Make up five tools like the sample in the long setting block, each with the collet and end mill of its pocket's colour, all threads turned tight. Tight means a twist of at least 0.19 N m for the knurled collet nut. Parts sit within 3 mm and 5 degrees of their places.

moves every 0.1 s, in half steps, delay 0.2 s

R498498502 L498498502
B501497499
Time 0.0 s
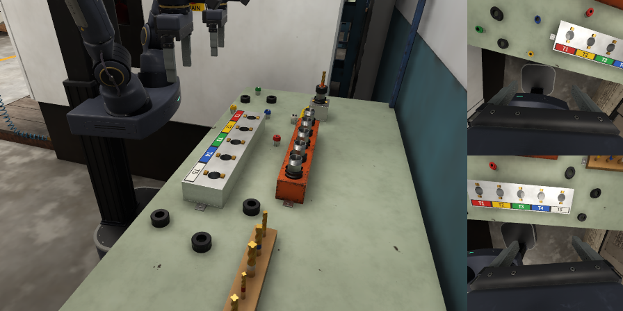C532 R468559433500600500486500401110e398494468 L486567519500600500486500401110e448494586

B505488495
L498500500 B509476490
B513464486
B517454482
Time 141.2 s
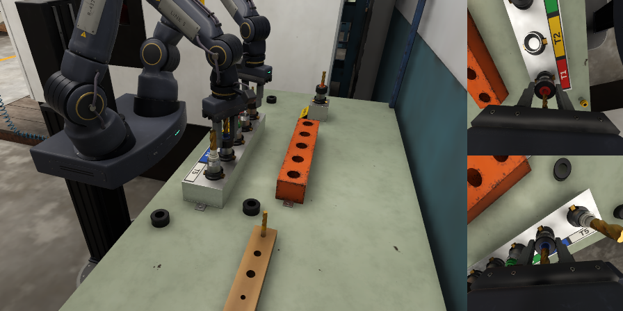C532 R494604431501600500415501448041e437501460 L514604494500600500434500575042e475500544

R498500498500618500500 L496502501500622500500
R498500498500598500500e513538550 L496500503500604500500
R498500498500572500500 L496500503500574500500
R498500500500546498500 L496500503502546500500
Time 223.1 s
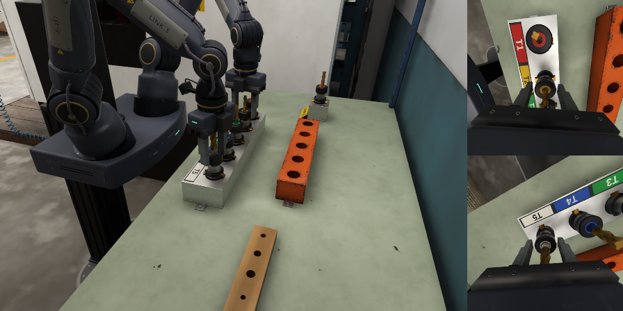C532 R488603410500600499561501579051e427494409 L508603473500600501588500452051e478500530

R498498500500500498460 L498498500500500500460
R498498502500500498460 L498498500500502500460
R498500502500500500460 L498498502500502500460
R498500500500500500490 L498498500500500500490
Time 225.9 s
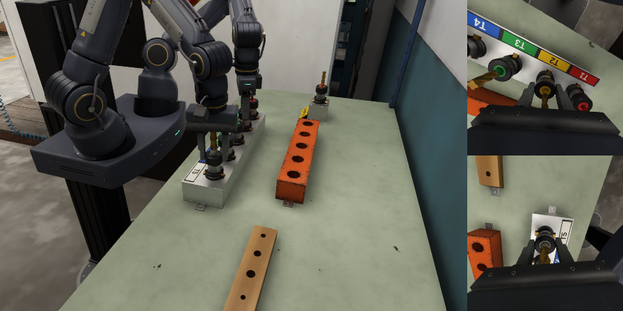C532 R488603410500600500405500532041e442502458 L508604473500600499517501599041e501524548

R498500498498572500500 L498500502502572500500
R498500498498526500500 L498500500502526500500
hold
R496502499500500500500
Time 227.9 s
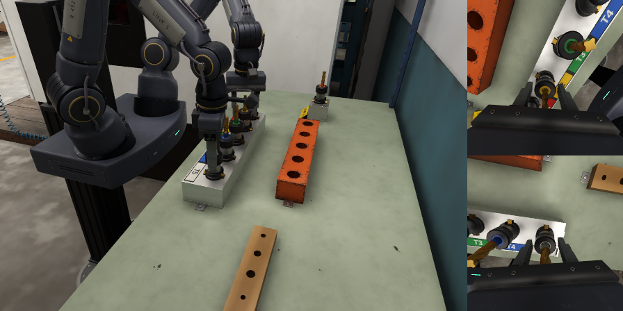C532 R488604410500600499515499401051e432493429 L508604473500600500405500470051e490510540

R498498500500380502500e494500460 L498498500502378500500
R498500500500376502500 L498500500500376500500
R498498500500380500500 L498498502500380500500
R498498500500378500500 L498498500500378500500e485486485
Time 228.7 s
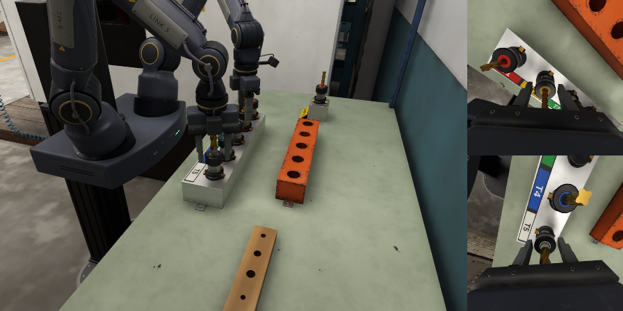C532 R488604410500600500593500536051e428494412 L508604473500600500550500413051e481502532

R498498502500428500500 L498498502500428500500
L498498500
R498500500500496500500 L498500500500496500500
hold
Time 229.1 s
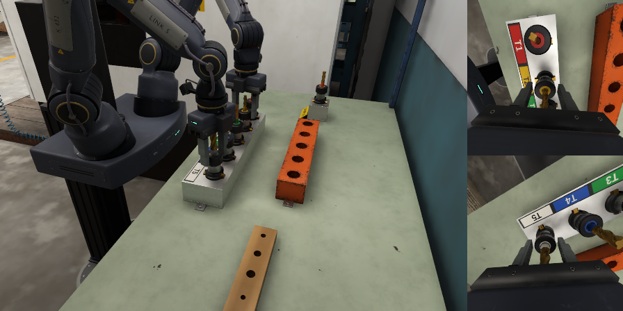C532 R488604410500600499561500579051e427494409 L508604473499600500588501452051e479500530

hold
R498498500500500500460 L498498500500500500460
R498498500500500500460 L498498500500500500460
R498498500500500500460 L498498500500500500460
hold
L498498502500500500460
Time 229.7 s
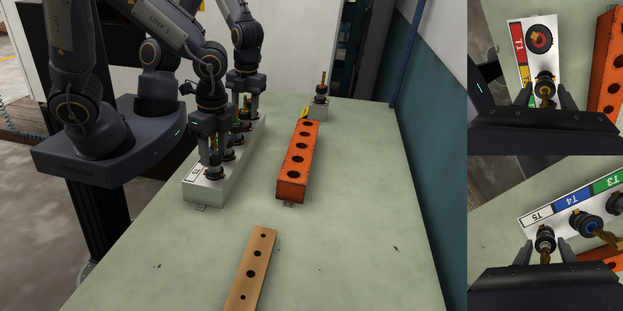C532 R488604409500600499561501579051e427495409 L508604473499600500588501452042e479500530

R498500500500500500460 L498498502500500500490
R498500500500508500500 L498500502500508500490
R498500500500548500500 L498500502500548500490e512508510
R498500500500592500500 L498500502500592500500
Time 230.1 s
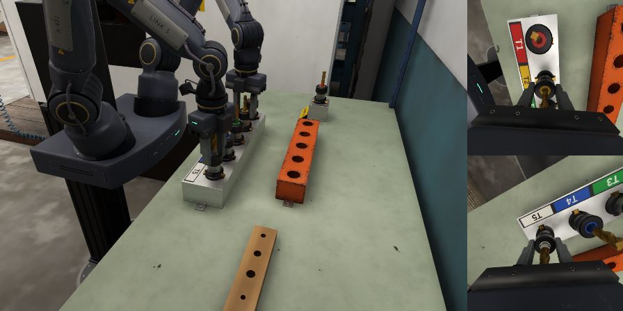C532 R488604410500600499562501578041e427494409 L508604473499600500587501450041e479500530

R498500500500614498500 L498500502500612500500
R498500500500616498500e507496531 L498500500500616500500
R498500500500618498500 L498500500500618500500
R498502500500616498500 L498500500498618500500e524518519
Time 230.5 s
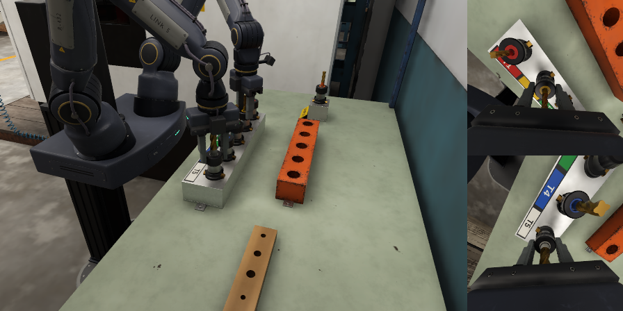C532 R487604410500600499599500514041e428494414 L508604473500600501530501405041e482503533

R498502500500616498500 L498500500498618500500
R498502500500618498500 L498500500500618500500
R500502500500618498500e509500543 L498500500500616500500
R500502500500618498500 L498500500500618502500
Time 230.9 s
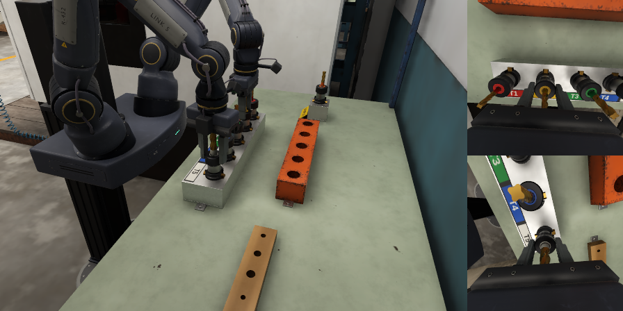C532 R487604410499600500576500435041e430493420 L508604473500600501447501415041e486506537

R500502500498616498500 L498500500500616502500e526526519
R498502500497618496500 L498500500500616502500
R498502500497618496500e516506558 L498500500500618502500
R500502500498616498500 L498500500500618502500
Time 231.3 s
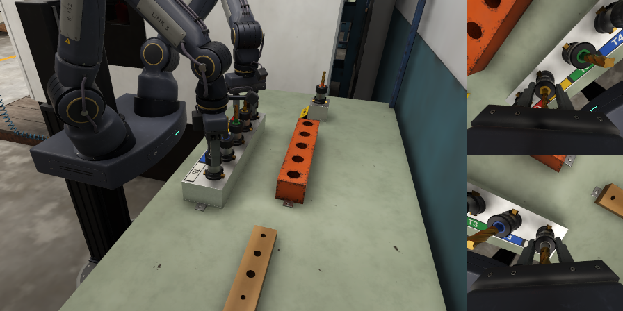C532 R487604410500600500499500400041e432493430 L508604473500600501401500485041e491511541

R500502498498616500500 L498500500500616502500
R498502498498618498500 L498500500500618502500e526534519
R498502498498618498500 L496500501500618502500
R498502498498618500500e529526572 L496500501500618502500
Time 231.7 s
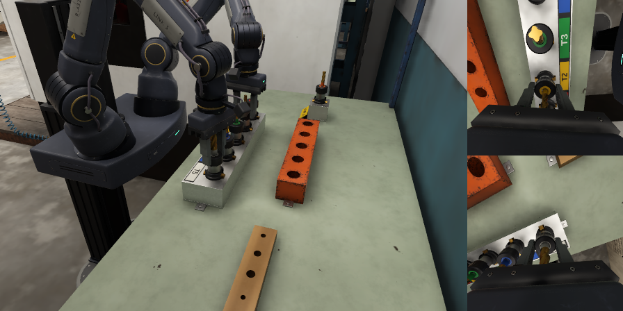C532 R488604410501600500424501434041e436495441 L508604473500600500423500564041e496516544

R498502498498616500500 L496500503500616500500
R498502498498620500500 L498500500500622500500e527538513
R498502498500618500500 L496500501502624500500
R498502498500612500500 L496502501502618500500
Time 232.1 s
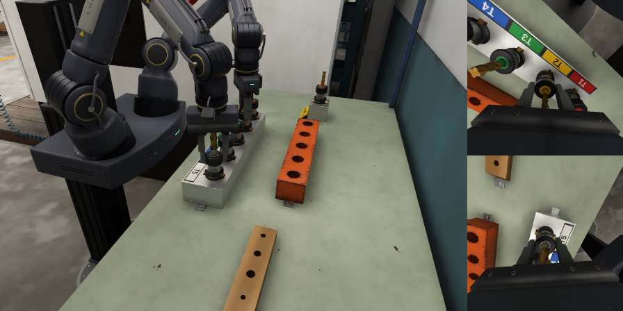C532 R488604410500600500401500515041e441501455 L508604473500600500497500600042e501523547

R498500498500586500500 L496502503500590500500
R498500498500558500500 L496500503500558502500e513524505
R498500500500538498500 L498500502502534500500
R498500500500524498500 L498500500502522500500
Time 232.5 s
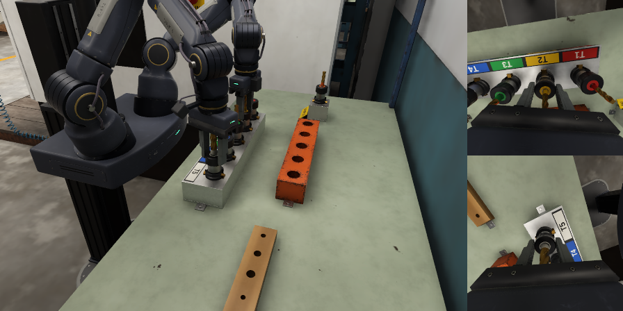C532 R487604410500600500427500569042e445507463 L508604473499600500557500582042e504529549

L498500500500512500500
L498500500500506500500
hold
hold
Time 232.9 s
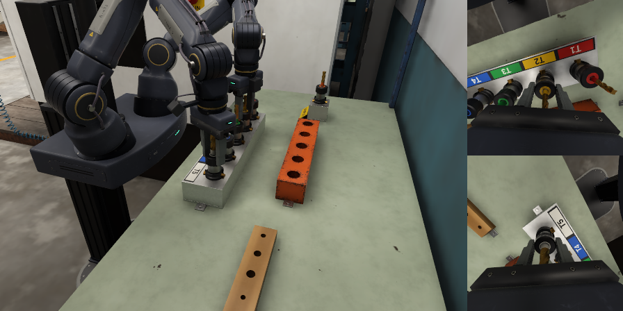C532 R488604410500600500434500575041e446508465 L508604473500600500564500576041e505530549

R498500500498504500513 L498500500500502500513
hold
hold
L498500500
hold
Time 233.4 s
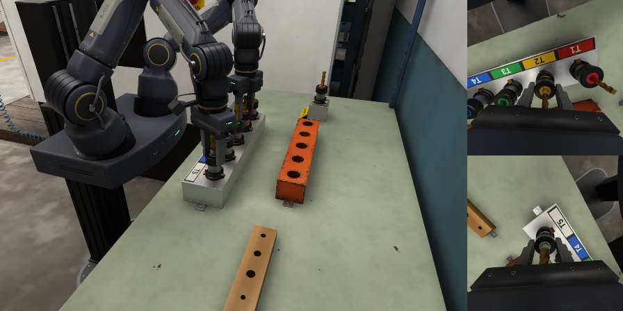C532 R487604410500600499435501576041e446508465 L508604473500600500565500576054e505530549

hold
R498490498 L498490498
R498474498e491498504 L498476498
R498448500e479490506 L498450500
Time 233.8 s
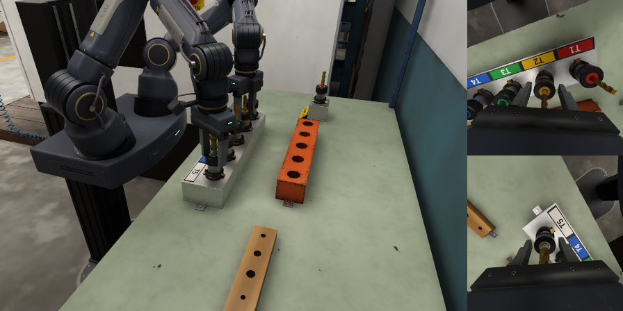C532 R488604410500600499435501576054e445508465 L508604473499600500565500576054e504529549

R498416500e464482505 L498422500
R496404501500494500500e459478500 L498414498500490500500
R494414501500486500500e462480496 L496426499500474500500
R492434502500462500500e462474483 L496448499502450500500
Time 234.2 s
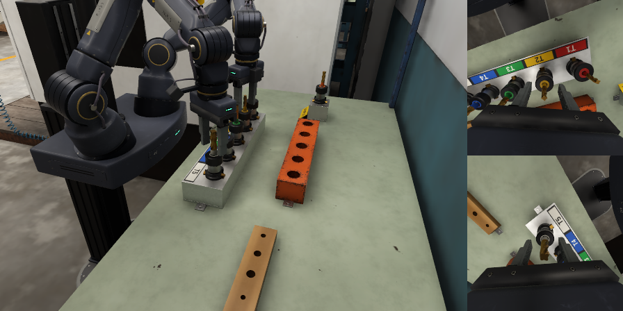C532 R488591410500600499435501576054e438505466 L508592473500600500565500576054e500524550

R488456502500432500500 L494470501502426500500
R486472503500410502500 L492482502500410500500
R484478503500398502500 L490484502500404498500e469466496
R485480505500402502500 L492486502500404498500
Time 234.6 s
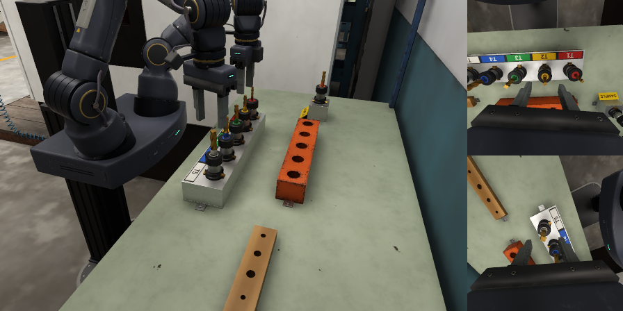C532 R486578410501600499413501548054e428498460 L507582473499600501528500596054e493516549

R485486505500412500500 L492488502500404500500
R488492502500430500500 L492488502500404500500
R490498502500450500500 L492488502500402500500
R494500501500472500500 L492488502500402500500
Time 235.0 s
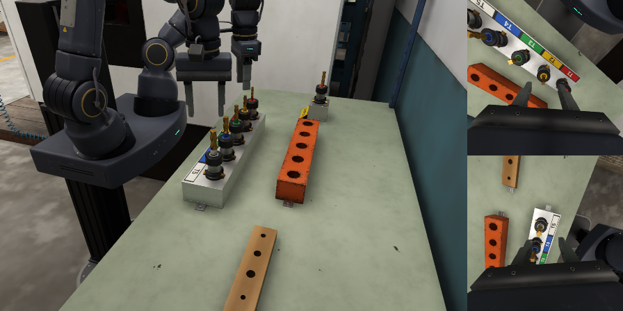C532 R483575411500600499402500483054e418492449 L506580473500600500459500591054e486509548

R496500501500488500500 L492488502500404500500e474482493
L492488502502404500500e476484493
L493488504502402500500e476482493
L492488502500410500500e476482495
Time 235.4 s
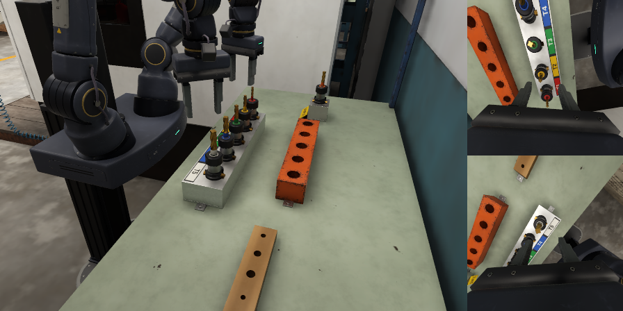C532 R482575411500600499407500464054e417491446 L504578474500600500409500542054e480504546

R498500500 L492490502500422500500e481486496
L494492501500438500500e485492497
L496494501500456500500
L496496501500472500500
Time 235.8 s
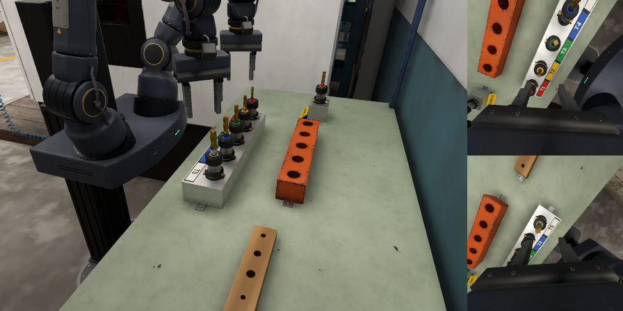C532 R483575412500600499406500465054e417491447 L503575474500600500402500481054e476501545

hold
hold
hold
L498498500500500500500
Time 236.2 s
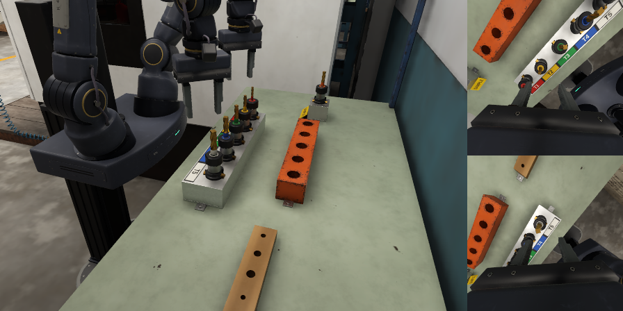C532 R483575412500600499406500465054e417491447 L503575474500600500406500465054e475500545

hold
hold
hold
hold
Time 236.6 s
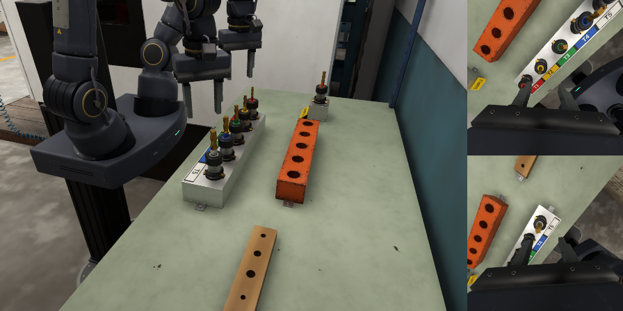C532 R483575412500600499406500465054e417491447 L503575474499600500406500465054e475500545

hold
hold
hold
hold
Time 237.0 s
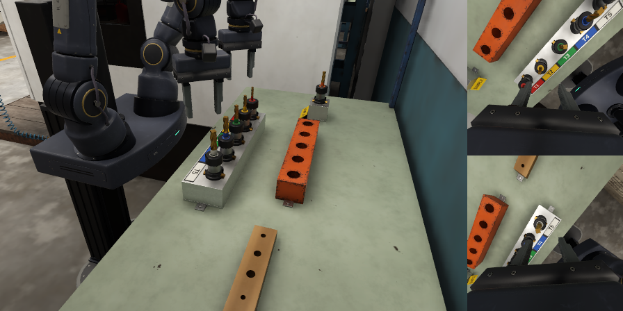C532 R483575412500600499406500465054e417491447 L503575474499600500406500465054e475500545

done
